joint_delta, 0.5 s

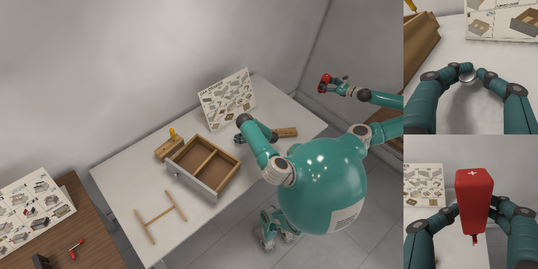R joints 95 131 -90 137 -164 9 -4, 468 -376 334, 92 26 -30, 28 -96 3, 35, tips 0 -23 143, 12 29 147, -12 29 147. L joints 104 22 -120 100 -129 105 52, 503 165 39, 63 66 -41, 60 -75 -28, 14, tips 0 17 145, 12 -4 142, -12 -24 147. Torso joints 449. Base. Camera -339 742 1403, 56 -22 -80, -38 -92 -2

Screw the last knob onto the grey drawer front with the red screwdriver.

R500500500500500500500485t500540475i500461483m500460482 L496498499496499498499486t500487495i500500500m500521493 B500500500
